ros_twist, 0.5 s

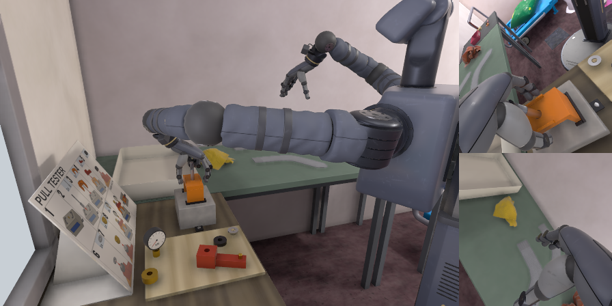R 500 -169 365, 0 0 -100, 100 0 0, 96, tips 15 -12 123, 21 106 124, 4 106 125, -13 107 122, -28 104 102. L 552 315 137, 3 -1 -100, 49 87 1, 65, tips 15 -6 125, 24 -86 126, 7 -86 125, -10 -40 61, -22 -40 55. Base. Camera -125 812 505, 68 -66 -32, -70 -71 -1

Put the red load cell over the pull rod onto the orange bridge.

right_twist: {linear: {x: 0.000, y: 0.000, z: 0.000}, angular: {x: 0.00, y: 0.00, z: 0.00}}
right_gripper: {position: 0.096}
right_thumb: {thumb_x: 0.000, thumb_y: 0.000, thumb_z: 0.000}
right_index: {index_x: 0.000, index_y: 0.000, index_z: 0.000}
right_middle: {middle_x: 0.000, middle_y: 0.000, middle_z: 0.000}
right_ring: {ring_x: 0.000, ring_y: 0.000, ring_z: 0.000}
right_little: {little_x: 0.000, little_y: 0.000, little_z: 0.000}
left_twist: {linear: {x: -0.002, y: 0.001, z: 0.037}, angular: {x: 0.00, y: 0.00, z: 0.03}}
left_gripper: {position: 0.065}
left_thumb: {thumb_x: 0.000, thumb_y: 0.000, thumb_z: 0.000}
left_index: {index_x: 0.000, index_y: 0.000, index_z: 0.000}
left_middle: {middle_x: 0.000, middle_y: 0.000, middle_z: 0.000}
left_ring: {ring_x: 0.000, ring_y: 0.000, ring_z: 0.006}
left_little: {little_x: 0.000, little_y: 0.000, little_z: 0.005}
cmd_vel: {linear: {x: 0.000, y: 0.000}, angular: {z: 0.000}}
